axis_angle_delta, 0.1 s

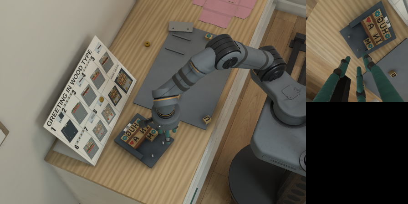R 457 224 97, 0 0 -100, 100 -6 0, 46. Base. Camera 142 825 1644, 24 -40 -88, -91 -41 -6

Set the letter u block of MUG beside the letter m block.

position: -3.3 -4.5 0.0; rotation: 0.00 0.00 1.00 17.6
base: 0.0 0.0 0.0
